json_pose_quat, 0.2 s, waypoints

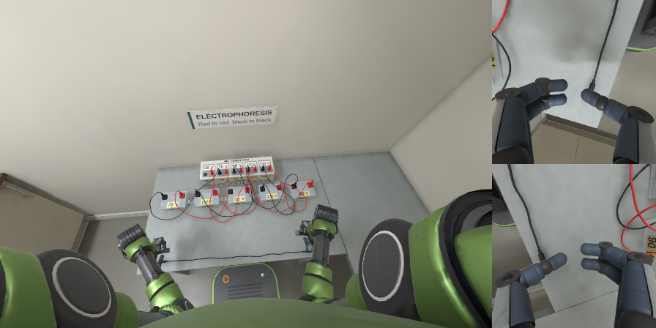R 277 -305 896, 22 9 -97, 97 -11 21, 18, tips 0 -18 129, 12 17 130, -12 17 130. L 263 362 899, 22 -9 -97, -97 -6 -22, 18, tips 0 18 129, 12 -17 131, -12 -17 131. Base. Camera 101 -6 1832, 55 -5 -84, -9 -100 0
{"right": {"position": [0.277, -0.305, 0.896], "rotation": [0.043, 0.737, 0.665, 0.113], "gripper": 0.018, "thumb": [0.000, -0.018, 0.129], "index": [0.012, 0.017, 0.130], "middle": [-0.012, 0.017, 0.130]}, "left": {"position": [0.263, 0.362, 0.899], "rotation": [0.045, -0.721, 0.683, -0.111], "gripper": 0.018, "thumb": [0.000, 0.018, 0.129], "index": [0.012, -0.017, 0.131], "middle": [-0.012, -0.017, 0.131]}, "base": [0.000, 0.000, 0.000]}

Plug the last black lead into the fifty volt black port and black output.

{"right": {"position": [0.240, -0.324, 0.876], "rotation": [0.040, 0.721, 0.690, 0.043], "thumb": [0.000, -0.019, 0.130]}, "left": {"position": [0.234, 0.379, 0.877], "rotation": [0.040, -0.701, 0.711, -0.040], "gripper": 0.017, "middle": [-0.012, -0.016, 0.131]}}
